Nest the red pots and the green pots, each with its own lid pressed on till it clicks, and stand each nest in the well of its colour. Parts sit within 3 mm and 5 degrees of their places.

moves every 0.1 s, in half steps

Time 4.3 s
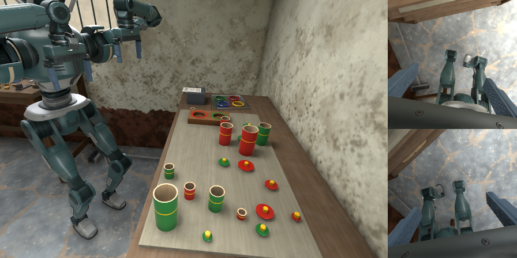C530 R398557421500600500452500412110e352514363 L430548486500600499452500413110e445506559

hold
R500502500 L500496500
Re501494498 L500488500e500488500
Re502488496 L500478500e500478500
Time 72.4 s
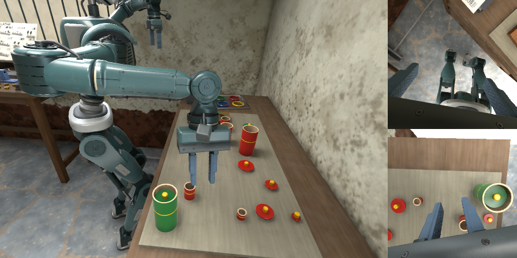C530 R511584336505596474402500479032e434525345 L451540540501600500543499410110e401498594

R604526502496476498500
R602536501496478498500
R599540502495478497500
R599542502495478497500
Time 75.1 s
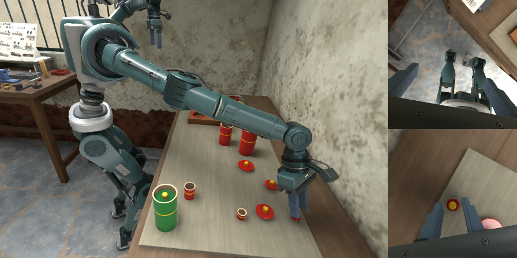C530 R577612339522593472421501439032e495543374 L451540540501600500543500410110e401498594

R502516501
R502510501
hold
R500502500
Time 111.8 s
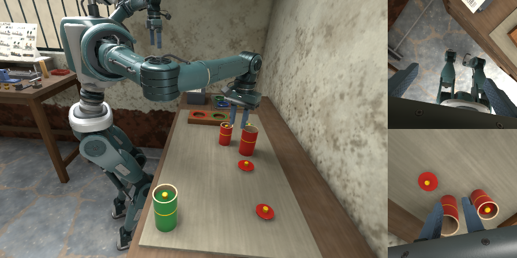C530 R543584404500600500422500562032e482532361 L451540540501600500543499410110e401498594

R518510395500508500500
R517524397498508499500
R516538401498506499500
R516546403500506500500
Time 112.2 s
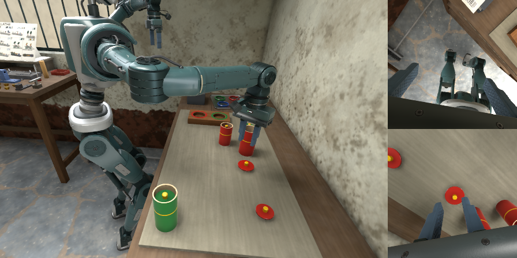C530 R547587386500600500425500566032e477532357 L451540540501600500543499410110e401498594

R516546403500508500500
R516546405498508499500
R515546407498506499500
R515548407498506499500
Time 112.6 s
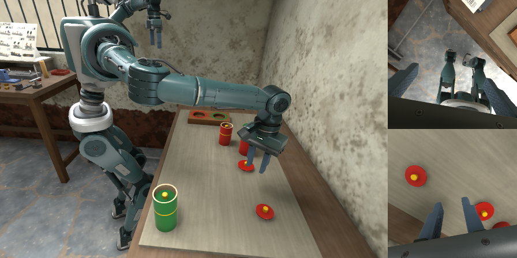C530 R551598364500600500429499570032e477533358 L451540540501600500543499410110e401498594

R515548411500506500500
R513544419
R509536436498502499500e531510520
R507526454
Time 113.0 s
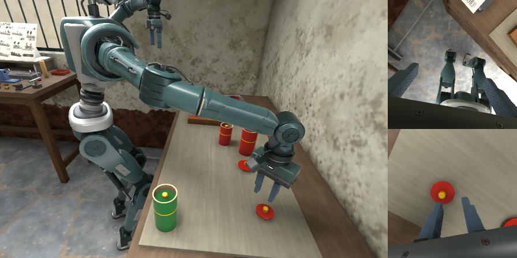C530 R554608347499600501431499572032e483536362 L451540540501600500543500410110e401498594

R506516470
hold
hold
R500500500
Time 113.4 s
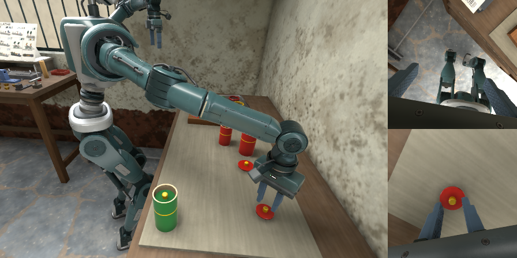C530 R555610343500600500431500572032e485537364 L451540540501600500543500410110e401498594

hold
R500502500
R502508501
R504518502
R504524502
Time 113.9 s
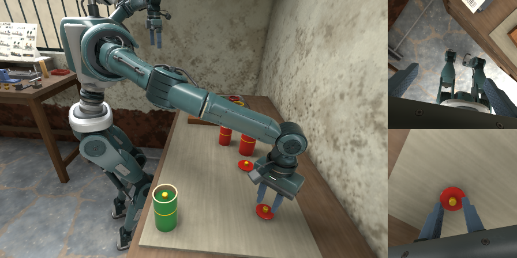C530 R555612343500600500431500572032e486538365 L451540540501600500543500410110e401498594

R504526502
R502522501
R500514500
R500506500
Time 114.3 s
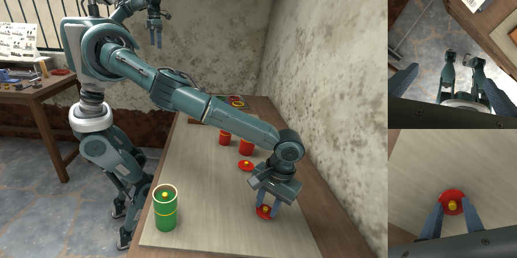C530 R556616343500600500431500572032e488540366 L451540540501600500543500410110e401498594

R500502500
hold
R500500500500500500468
hold
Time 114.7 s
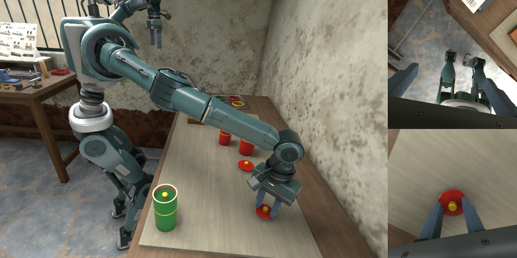C530 R556616344500600500431500572030e488540366 L451540540501600500543500410110e401498594

hold
hold
hold
hold
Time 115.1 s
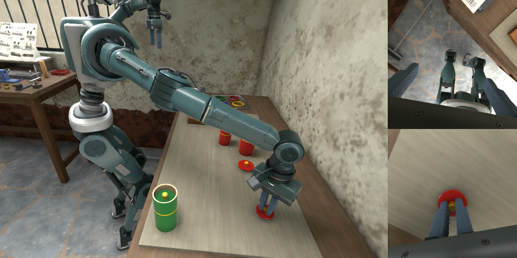C530 R556616343500600500431500572012e488540366 L451540540501600500543500410110e401498594

R499494502
R501482503
R498464513
R495450529
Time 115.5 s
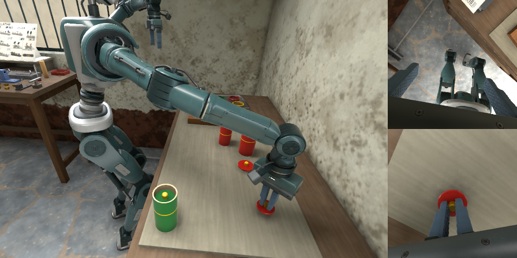C530 R555611345500600500431500572012e486538365 L451540540501600500543500410110e401498594

R490442551
R489438573
R487438590
R485440593
